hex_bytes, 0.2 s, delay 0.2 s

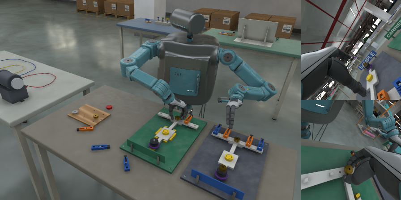R 160 698 1002, 0 100 2, 98 0 18, 33, tips 15 23 124, 24 70 125, 7 71 125. L 383 617 832, -13 71 -69, 39 68 62, 96, tips 15 12 123, 21 -106 124, 4 -106 125. Base. Camera 748, 1 51 86, 100 -2 0

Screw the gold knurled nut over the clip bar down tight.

7FD8048017F78053B0A91800800800800800800800800800800800800800800800000800800800800800800800800800800800800
